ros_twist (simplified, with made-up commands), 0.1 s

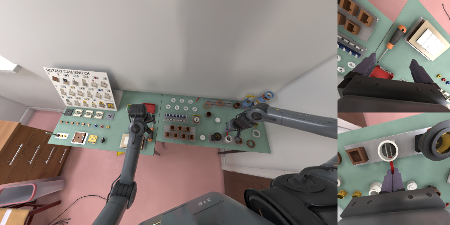R 258 -473 47, 0 0 -100, 43 90 0, 6. L 461 46 126, 0 0 -100, 0 100 0, 94. Base. Camera 215 -19 820, 37 -13 -92, -33 -94 0

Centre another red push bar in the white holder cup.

right_twist: {linear: {x: -0.045, y: 0.022, z: -0.001}, angular: {x: 0.00, y: 0.00, z: 0.00}}
right_gripper: {position: 0.000}
left_twist: {linear: {x: 0.000, y: 0.000, z: 0.000}, angular: {x: 0.00, y: 0.00, z: 0.00}}
left_gripper: {position: 0.094}
cmd_vel: {linear: {x: 0.000, y: 0.000}, angular: {z: 0.00}}
